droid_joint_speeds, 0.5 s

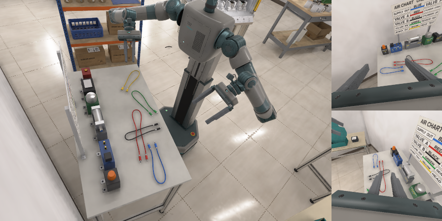R joints 51 55 -39 140 -109 69 31, 523 -136 407, 46 62 -63, 71 -68 -15, 29. L joints 3 57 28 144 -109 85 12, 495 384 427, 76 -27 -60, -40 -91 -11, 128. Torso joints 899. Base. Camera 1140 616 1153, -53 -36 -76, -70 69 16

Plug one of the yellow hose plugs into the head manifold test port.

[-0.54, 0.25, -0.06, -0.02, -0.41, -0.25, 0.01, 0.77, 0.00, 0.00, 0.00, 0.00, 0.00, 0.00, 0.00, 0.00, 0.000, 0.000, 0.000, 0.000]
